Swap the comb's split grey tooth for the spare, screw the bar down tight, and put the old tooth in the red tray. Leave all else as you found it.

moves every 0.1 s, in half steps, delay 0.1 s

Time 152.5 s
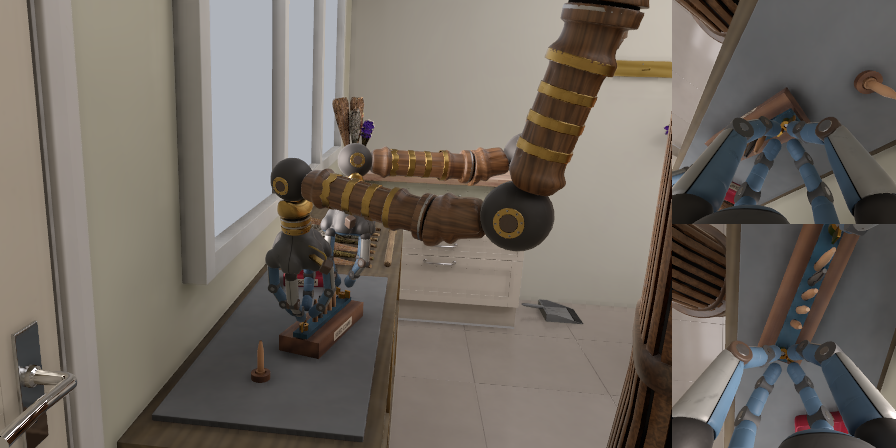C514 R507615583492598482444511582019t500481679i520500679m500520679r481500678e617542599 L486615535508598518460519410019t500519679i519500679m500481678r480500679e571549469

R502498499496566488500 L502498499506566513500
R502500499498538494500 L500498500503538508500
R502500499499516498500 L500498500501518504500
R502498499
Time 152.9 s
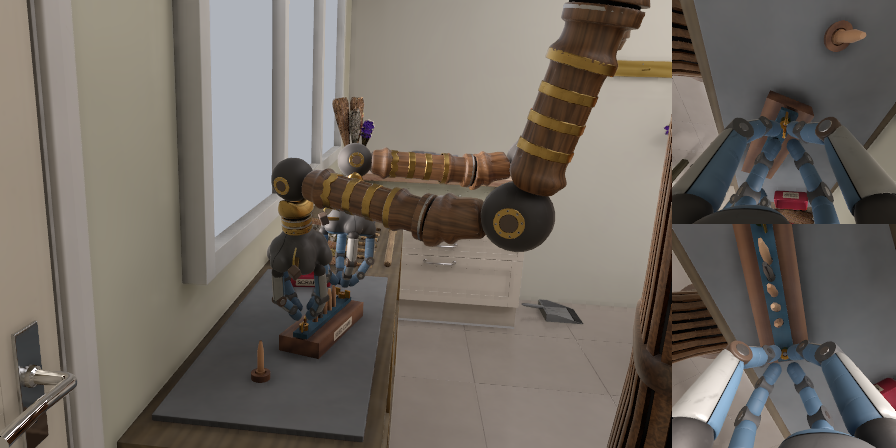C514 R507615583493598482483516597019t500481679i520500679m500520679r481500678e617543595 L486615535507598518426517434019t500519679i519500679m500481678r480500679e571549469

hold
hold
R502510499502502499500 L503510498500502500500
R500522500502504499500 L503522498
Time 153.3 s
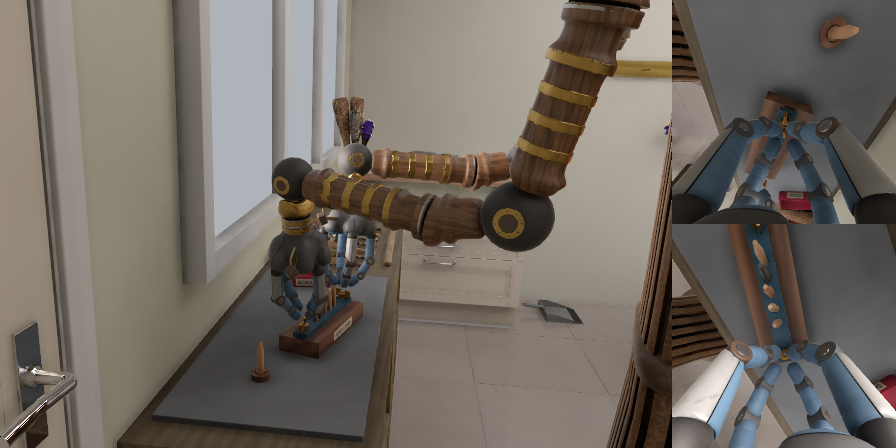C514 R507615583492598482485516597019t500481679i520500679m500520679r481500678e618543595 L486615535507598518425517437019t500519679i519500679m500481678r480500679e571549469

R500524500501498502500 L502526499500496497500
R502520499501484504500 L502522499499484496500
R503512498504452509500e494490523 L500512497497452492500
R502504499508422514500e492484537 L502504499494422487500
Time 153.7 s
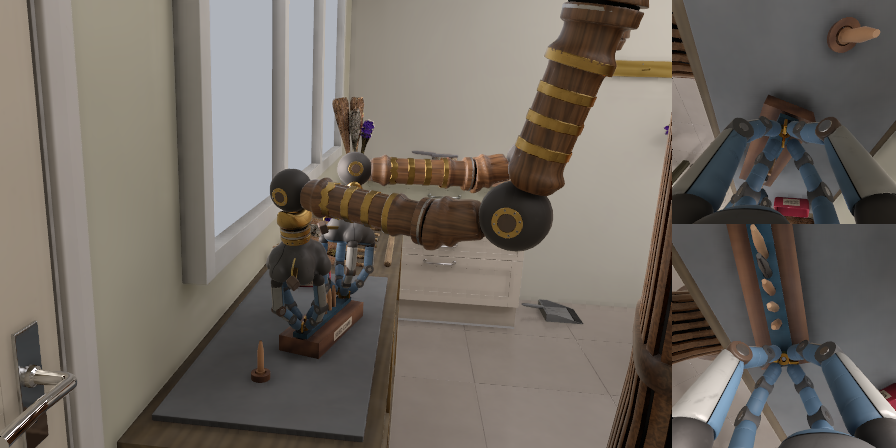C514 R507621583492598483469514594019t500481679i520500679m499520679r481500678e617543596 L486620535508598518437519425020t500519679i519500679m500480679r480500679e571549469

R503498500506408515500 L502500499491408484500
R502498499506406515500m501499499 L502500499491404484500m499500500
R502498499507404517500m501499499e489480544 L502498499493404483500t500501500
R502498499507404517500 L502498499493406483500
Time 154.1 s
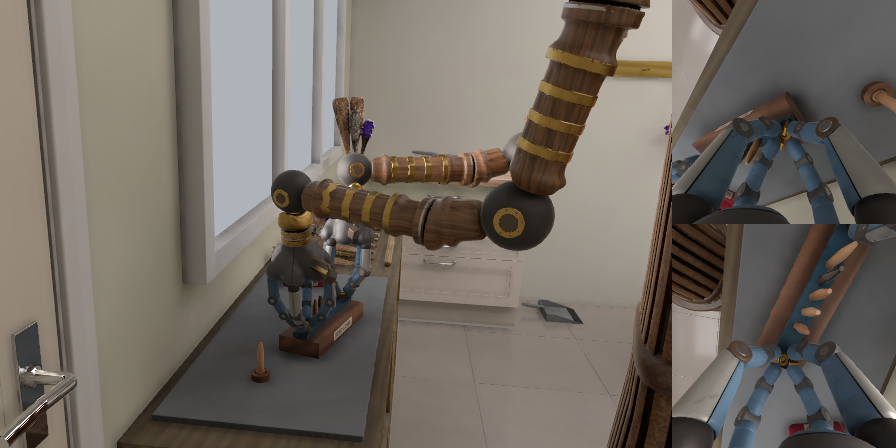C514 R507621583492598483414502551020t500480679i520500679m499520679r481500678e616539605 L486621535508598518504517402020t500520679i519500679m501480679r480500679e571549470

R503498500506406515500 L502498499493406483500
R502498499506406515500e482470547 L502498499493406483500m498501500e500498514
R502498499507406517500 L500500497493406483500t500499500
R503498500507406517500 L502500499491406484500m497501500
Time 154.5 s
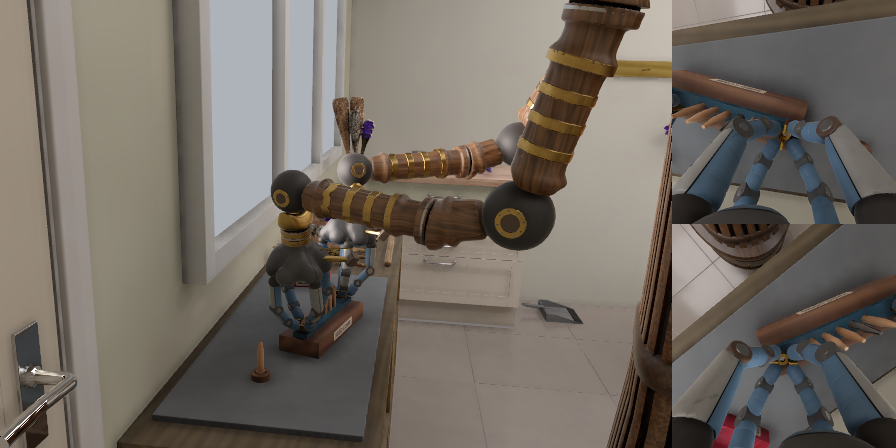C514 R507621583492598483401491491020t500480679i520500679m500520679r481500678e615535612 L486620535508598518562509422021t500521679i519500679m501480679r480500679e572549471

R502498499507406517500e476462546 L500498497491404484500
R500498500507404517500 L503498498493406483500
R500498500506404515500 L502500496493406483500m497501500
R500498497506406515500 L500500497493406483500
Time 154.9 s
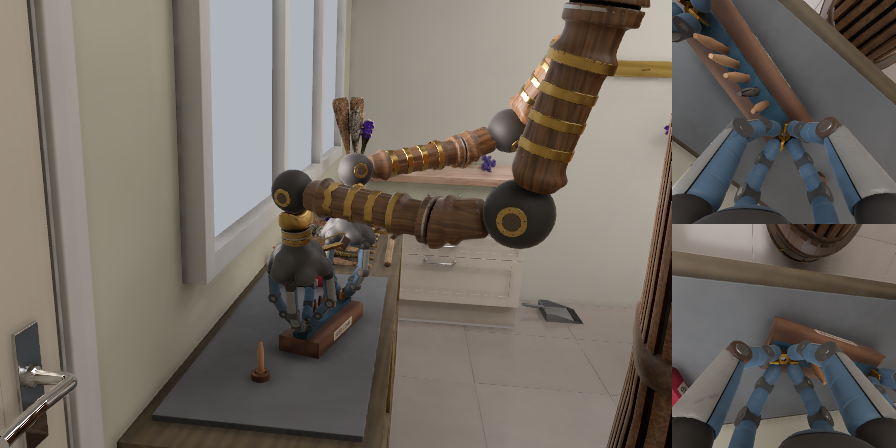C514 R507621584492598483441482421020t500480679i520500679m500520679r481500678e610526624 L486621535507598518599494492021t500520679i519500679m500480679r480500679e572549472

R500498497507406517500 L502498499493406483500m498502500
R500498497507406517500t500500499e470460533 L503498498493404483500
R502496499507406517500 L502498496493404483500m499502499
R502496499507406517500 L502500499493406483500
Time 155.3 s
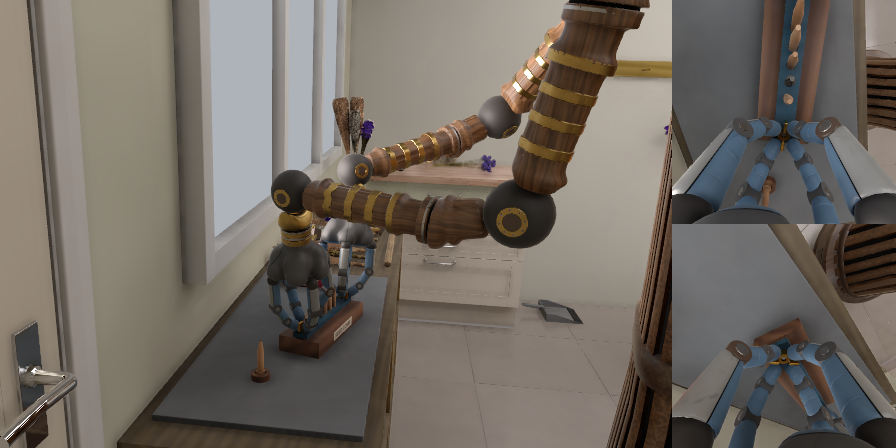C514 R507621584492598483510484402020t500480679i520500679m500520679r481500678e605518631 L486621535508598518578483560020t500520679i519500679m499480680r480500679e573549473

R500498497507406517500 L502500499493406483500
R500498497507404517500t500501500 L502498499493406483500m499501499
R502498499509404516500e465458520 L502498499491406484500t500500499
R502498499509406516500m501499500 L502498499491406484500
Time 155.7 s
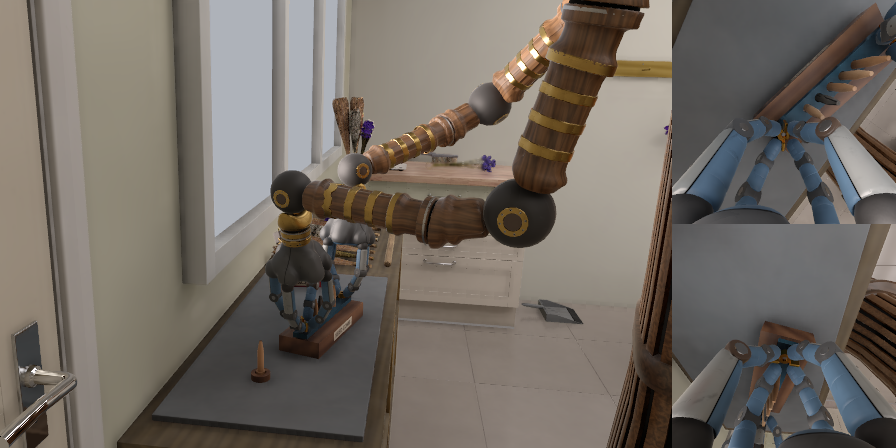C514 R507621583492598483574494433020t500480679i520500679m499520679r481500678e599510636 L486621535508598517517481597020t500520679i519500679m499481679r480500679e573549474

R502496499506406515500t500501500 L502498499493406483500m500500499
R503496498506406515500 L500498497493404483500
R503498498507406517500 L500498497493404483500e503496518
R502498499507406517500 L502498499491406484500t500499500m500500501
